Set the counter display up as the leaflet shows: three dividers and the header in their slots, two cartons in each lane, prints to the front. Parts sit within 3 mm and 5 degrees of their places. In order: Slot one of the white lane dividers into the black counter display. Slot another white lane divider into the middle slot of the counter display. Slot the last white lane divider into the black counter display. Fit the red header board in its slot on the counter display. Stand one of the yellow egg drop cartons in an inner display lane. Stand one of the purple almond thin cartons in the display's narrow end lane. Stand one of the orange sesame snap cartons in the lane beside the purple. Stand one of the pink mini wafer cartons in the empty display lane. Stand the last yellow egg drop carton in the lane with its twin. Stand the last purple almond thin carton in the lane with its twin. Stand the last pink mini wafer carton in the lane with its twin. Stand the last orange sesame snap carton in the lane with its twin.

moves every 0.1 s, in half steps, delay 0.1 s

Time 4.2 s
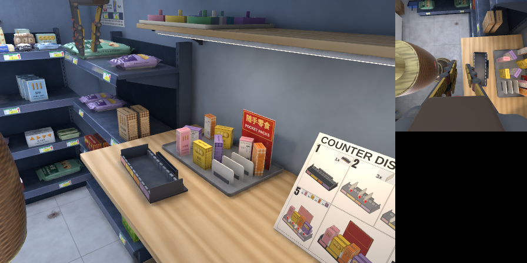C523 R428521446474590536581500559024e354414398

B503480500
B505472500
B507463500
B508455500
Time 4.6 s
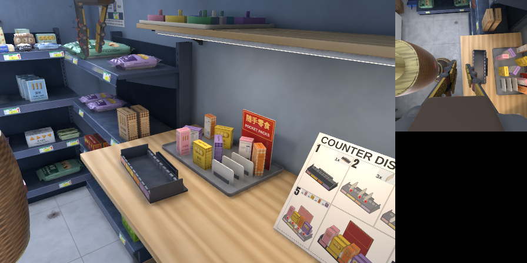C523 R435521441474590536581500559024e363414392

B508449500
B509443500
B511438500
B512434500
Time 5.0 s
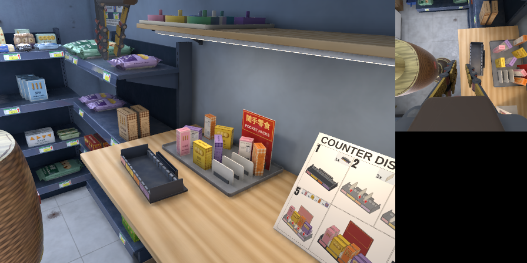C523 R450521429474590536581500559024e376414381

B512430500
B512427500
B513425500
B513425500
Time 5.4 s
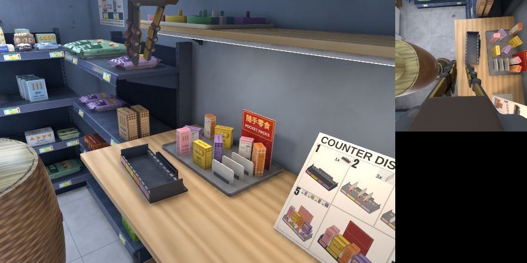C523 R473521412474590536581500559024e399414364

B513426500
B512428500
B512430499
B511433499
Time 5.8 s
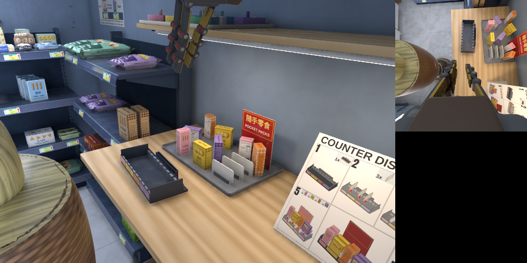C523 R497521393474590536581500559024e423414346

B511437500
B510442500
B509448500
B507455500
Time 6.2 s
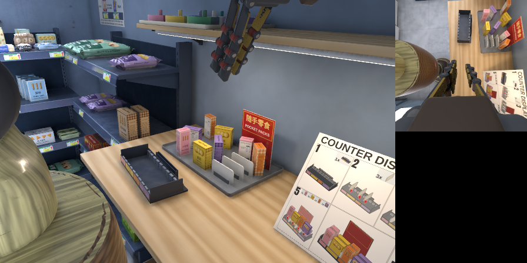C523 R521521375474589536581500559024e448414326

B506463500
B505471500
B504479500
B502487500
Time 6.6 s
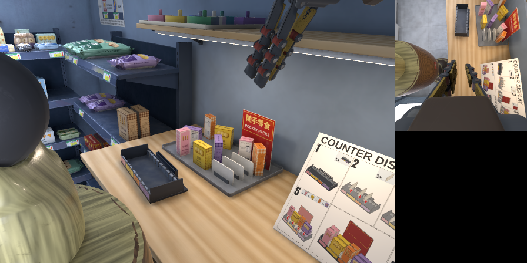C523 R532521366474589536581500559024e458414318

hold
hold
hold
hold
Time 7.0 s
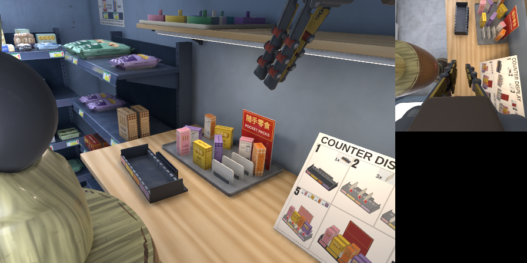C523 R534521365474589536581500559024e459414317

hold
hold
hold
hold
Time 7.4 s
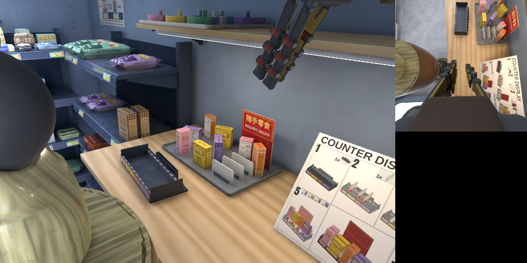C523 R534521365474590536581500559024e460414318

hold
hold
R498502500
R498510498e506512501
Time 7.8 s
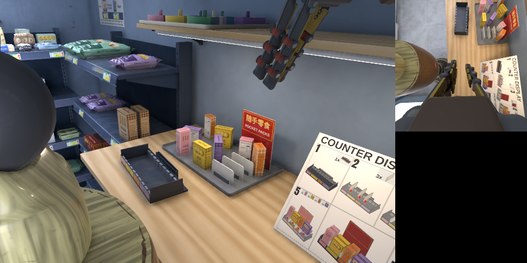C523 R534521365474590536581500559024e460414318

R498518498e504524501
R498526498e502532500
R498530500e504536501
R498538500e506540501
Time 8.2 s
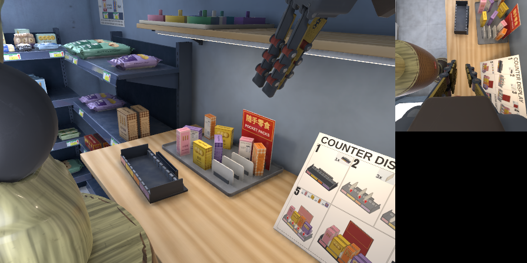C523 R534526365474590536581500559024e460420318

R498546498e508544501
R498550498e508546501
R498548498e506546501
R498544498e504546501
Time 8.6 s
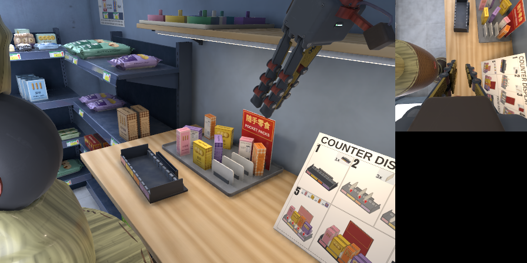C523 R534536365474590536581500559024e460429318

R498540498e504544501
R496540499e504544501
R498542500e504544501
R498544500e504546501
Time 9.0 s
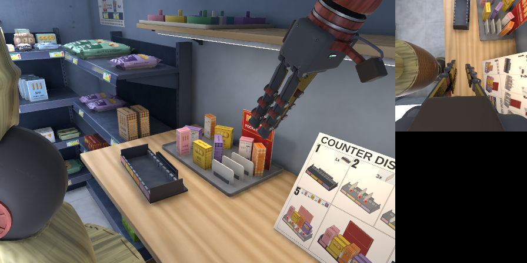C523 R534544365474590536581500559024e460436318

R498544498e504546501
R498540498e504544501
R498538498e504542501
R498536498e504542501
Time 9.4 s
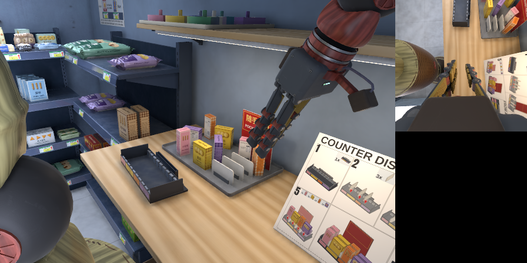C523 R534553365474590536581500559024e460445318

R498538500e504542501
R498538500e504542501
R498538500e504542501
R498538498e504542501
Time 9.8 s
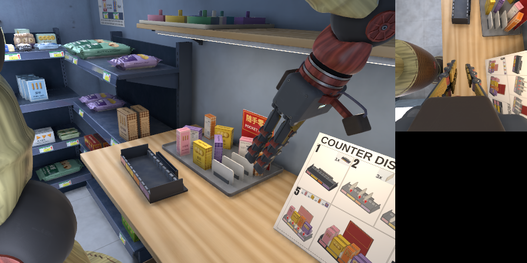C523 R534563365474590536581500559024e460456318

R498538498e504542501
R498538498e504542501
R498538498e504542501
R498538500e502542500
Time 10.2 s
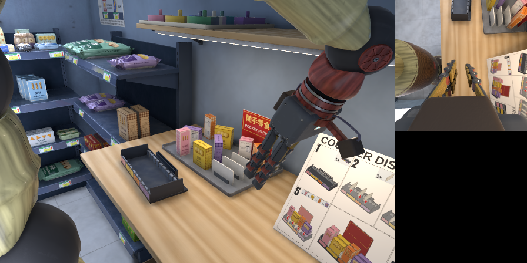C523 R534571365474590536581500559024e460464318

R496540499e504544501
R496540499e504544501
R498540498e504544501
R498540498e504544501
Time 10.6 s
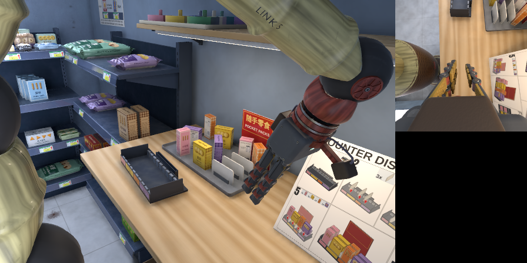C523 R533580365474590536581500559024e460473318

R498542498e504544501
R498540500e504544501
R498540500e504544501
R498540500e504544501
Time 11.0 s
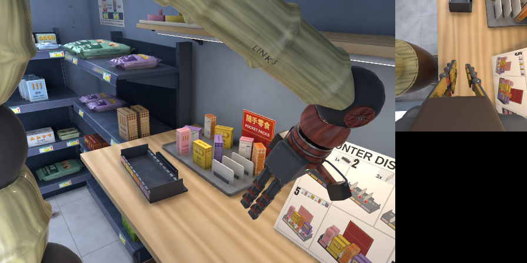C523 R534589365474590536581500559024e460482318

R498540498e504544501
R498540498e504544501
R498540498e504544501
R498540500e504544501
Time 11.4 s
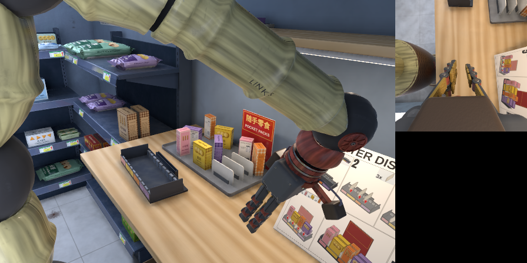C523 R534598365474590536581500559024e460491318

R498536500e502542500
R498528500e500540500
R498520498e500532500
R498512498e502522500
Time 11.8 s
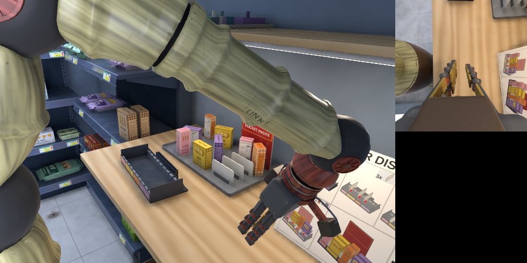C523 R534605365474590536581500559024e460499318

hold
hold
hold
R498500500
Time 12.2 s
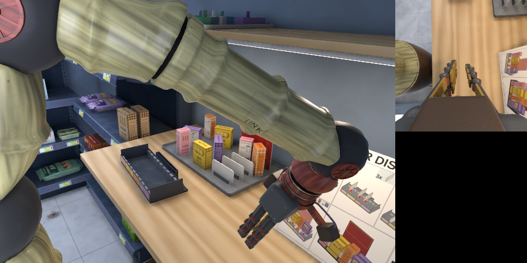C523 R534606365474590536581500559024e460500318

hold
hold
R499500508
R500500524
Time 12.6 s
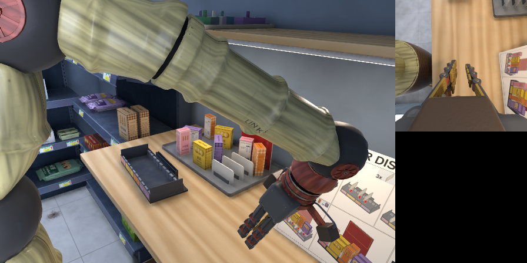C523 R534606365474590536581500559024e460500318

R503502551
R507504576
R509506597
R510506607
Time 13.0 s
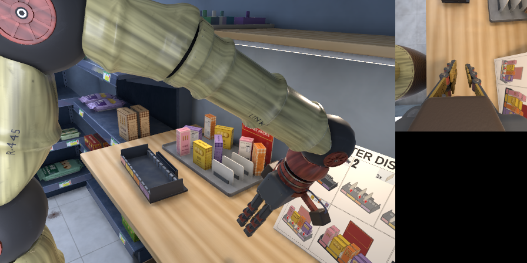C523 R535608380473590535581501559024e465501321

R509506611
R509506611
R509506611
R509506611
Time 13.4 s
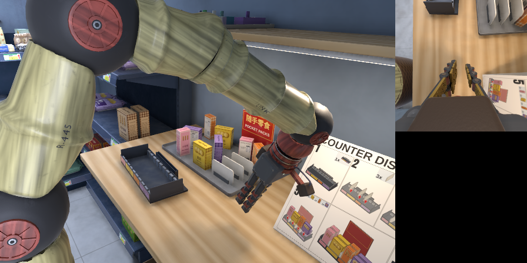C523 R537610403473590535581501559024e474503330

R509506611
R509506611
R511506612
R511506612
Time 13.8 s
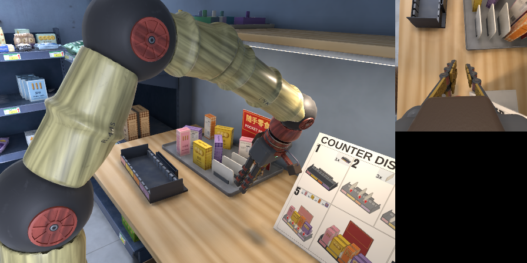C523 R539612426474590535581501559024e482508342

R511506612
R509506611
R511504610
R511504608
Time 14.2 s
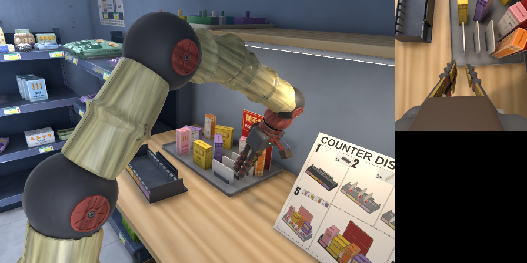C523 R542614449474590535581501559024e489515356

R509504597
R508504583
R506500560
R506500538
